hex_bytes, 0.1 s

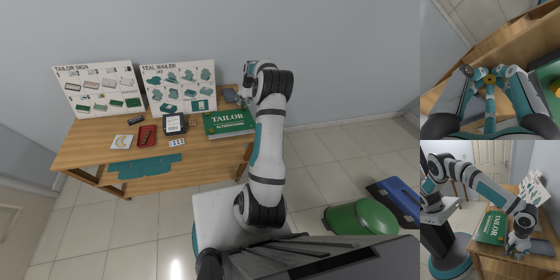R 224 652 745, 0 100 0, -97 0 -22, 20, tips 0 -19 147, 18 -6 147, 10 14 147, -10 15 147, -18 -6 147. Base. Head -11 55. Camera 1468, 0 82 57, 100 0 0

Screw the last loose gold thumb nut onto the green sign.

7FF7FF7B6800800800F85800800800800800800800800800800800800800800800800800800800800
